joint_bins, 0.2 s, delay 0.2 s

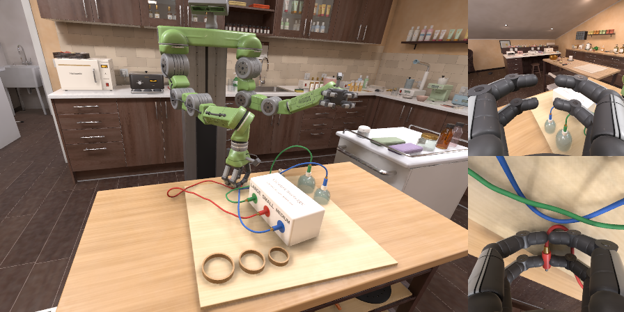R joints -14 32 48 20 137 123 -151, 633 -59 12, 0 -1 -100, 54 -84 1, 0, tips 19 -4 128, 18 11 127, -18 11 128, -18 -10 128. L joints 33 0 74 44 103 -81 52, 677 306 329, 83 -56 2, -56 -83 -2, 20, tips 19 18 131, 18 -18 130, -18 -18 131, -18 18 131. Torso joints 665. Base. Camera 1339 -356 479, -85 34 -41, 35 94 5

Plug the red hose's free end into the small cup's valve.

128 128 129 128 128 129 128 0 128 129 127 128 127 127 128 127 127 128 129 127 128 128 128 128 128 128 128 42 128 128 128 128 128 128 128 128 128 128 128 128 128 128 128 128
